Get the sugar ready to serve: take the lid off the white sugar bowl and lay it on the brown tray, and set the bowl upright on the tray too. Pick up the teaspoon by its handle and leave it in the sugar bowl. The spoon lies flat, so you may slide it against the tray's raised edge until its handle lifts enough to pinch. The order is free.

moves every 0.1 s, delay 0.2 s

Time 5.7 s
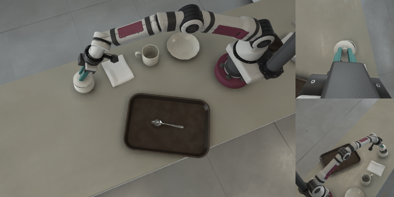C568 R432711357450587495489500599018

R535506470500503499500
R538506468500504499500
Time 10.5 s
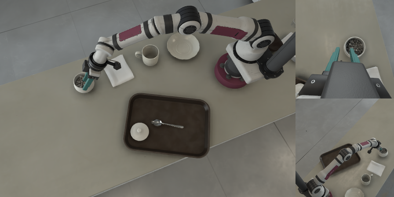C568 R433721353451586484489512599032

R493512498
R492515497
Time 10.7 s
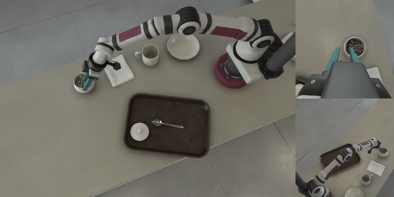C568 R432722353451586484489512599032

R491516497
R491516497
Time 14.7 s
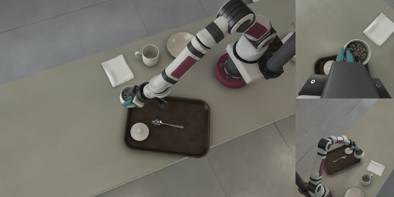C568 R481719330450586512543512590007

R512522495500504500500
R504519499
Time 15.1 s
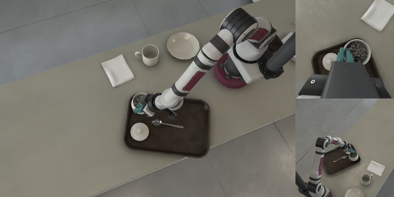C568 R487728328451586515549513586007

R500506500
hold
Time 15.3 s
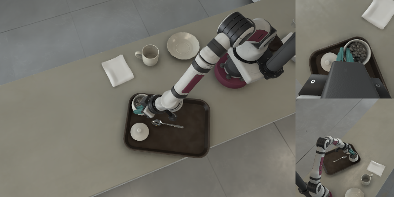C568 R487730328451586515549513586007

hold
hold
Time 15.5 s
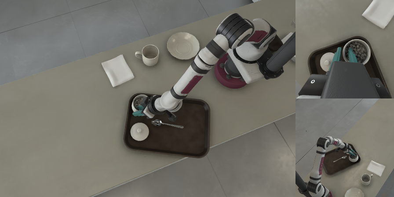C568 R487731328451586515549512586028

hold
R503495499
R507489498
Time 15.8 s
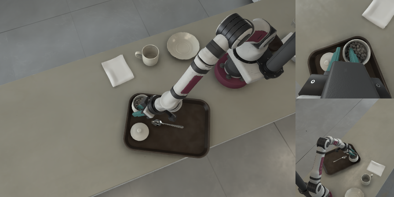C568 R487731328451586515549512586028

R512481496
R518475494500499498500
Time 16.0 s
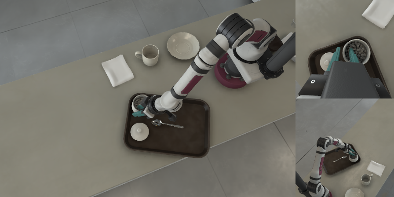C568 R488730328451586515549512586028

R525477492499495493500
R529484490499492488500
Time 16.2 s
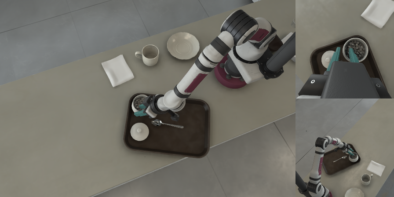C568 R491725327451586515549512586028

R530490490499490486500
R529495490499490485500
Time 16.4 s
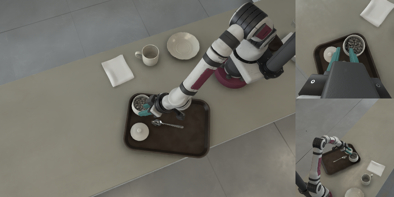C568 R497720325456589512545510589028

R530501490498490485500
R531508489498489485500
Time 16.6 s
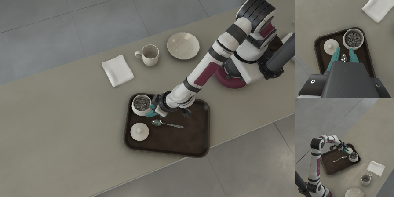C568 R502718323462592510541507591028

R533518489498489485500
R534527489498490485500
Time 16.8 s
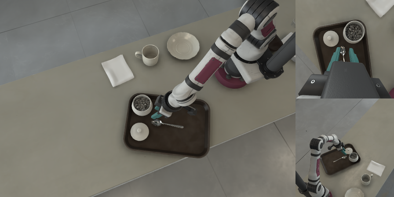C568 R508718321471596506535504594028

R532530490498491486500
R527528491498492488500
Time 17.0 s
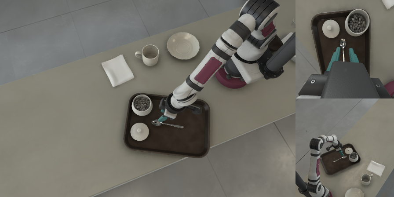C568 R515722319481598503527502596028

R520521494499494491500
R512513496499496494500
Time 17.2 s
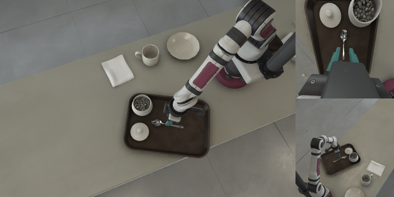C568 R523730316492600501520500598028

R506506498
hold
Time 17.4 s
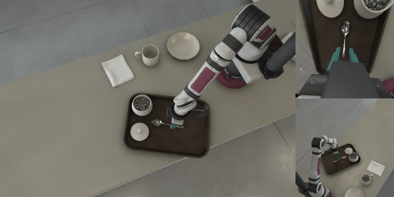C568 R526733315497600501516500599028

hold
hold
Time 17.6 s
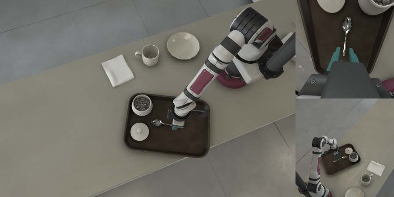C568 R528734315499600500515500599028

hold
hold
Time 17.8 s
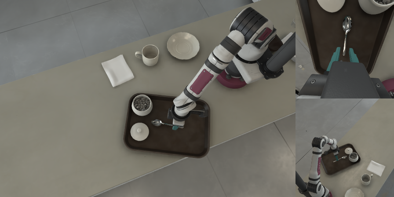C568 R528734315499600500515500599028

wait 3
R500504500
R500509500
R500512500
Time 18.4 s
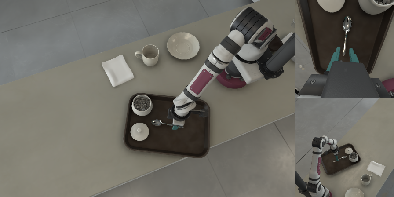C568 R528735315499600500515500599028

R500513500
R500512500
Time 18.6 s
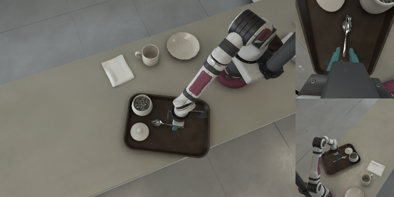C568 R528737315500600500515500599028

R500510500
R500506500
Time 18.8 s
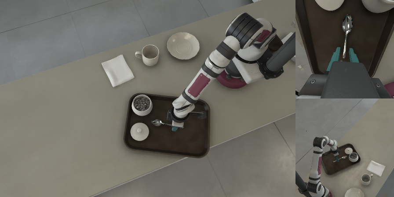C568 R528740315500600500515500599028

hold
hold
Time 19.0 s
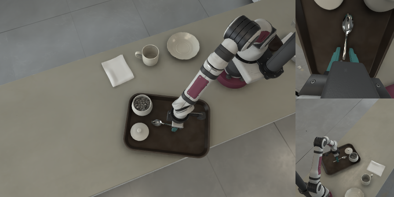C568 R528742315500600500515500599028

R500500500500500500472
hold
hold
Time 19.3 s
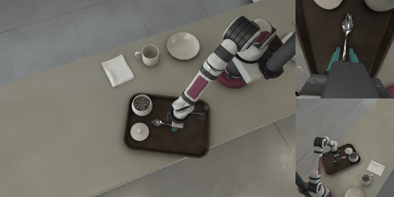C568 R528742315499600500515500599028

hold
hold
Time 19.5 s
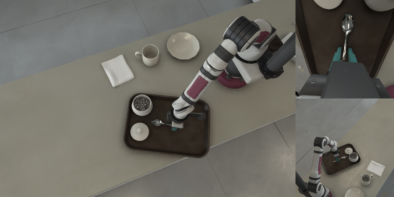C568 R528742315500600500515500599008

hold
R500499500
